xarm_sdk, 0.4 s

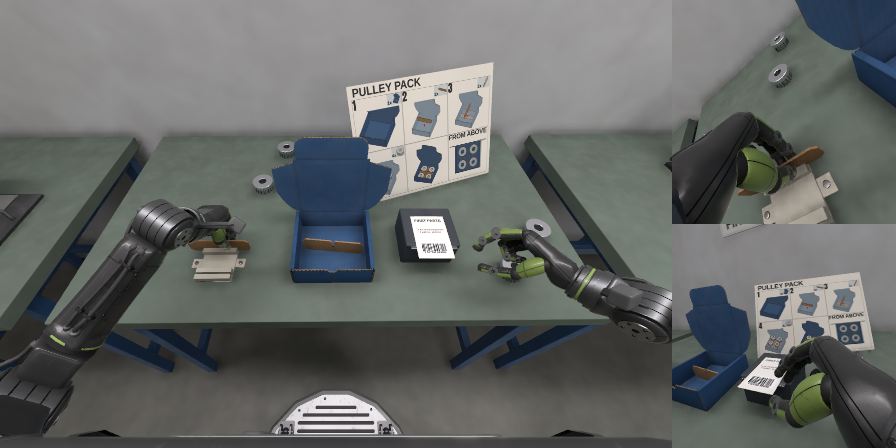R 381 -285 119, 22 77 -60, 94 1 35, 23, tips 15 28 124, 24 66 125, 6 67 125, -10 40 66, -22 39 60. L 471 253 43, 0 0 -100, -100 -2 0, 0, tips 15 -37 125, 24 -52 126, 6 -53 125, -10 -41 66, -21 -39 59. Base. Head 0 52. Camera 97 -1 580, 62 0 -78, 0 -100 0
right.set_servo_cartesian([381.3, -285.0, 118.7, 150.0, -45.7, 112.9])
right.set_gripper_position(207)
right.move_thumb(14.6, 27.8, 123.9)
right.move_index(23.9, 65.8, 125.0)
right.move_middle(6.5, 66.5, 125.3)
right.move_ring(-10.3, 40.2, 66.1)
right.move_little(-21.8, 38.9, 59.9)
left.set_servo_cartesian([471.1, 253.4, 43.5, -179.7, 0.0, -88.8])
left.set_gripper_position(1)
left.move_thumb(15.2, -37.5, 124.7)
left.move_index(24.0, -52.3, 125.6)
left.move_middle(6.1, -53.0, 125.4)
left.move_ring(-9.8, -40.7, 65.6)
left.move_little(-21.0, -38.8, 59.3)
base.move(0.0, 0.0, 0.0)
head.move(0.0, 51.6)

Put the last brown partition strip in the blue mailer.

right.move_thumb(14.5, 27.6, 123.9)
right.move_middle(6.5, 66.6, 125.3)
right.move_ring(-10.4, 40.2, 65.5)
right.move_little(-21.5, 38.9, 59.9)
left.set_servo_cartesian([471.1, 253.2, 46.7, -179.8, -0.1, -88.8])
left.set_gripper_position(0)
left.move_thumb(17.3, -60.0, 115.2)
left.move_index(21.0, -41.7, 120.5)
left.move_middle(5.1, -44.3, 119.9)
left.move_ring(-9.8, -40.7, 60.6)
left.move_little(-20.2, -39.3, 55.1)
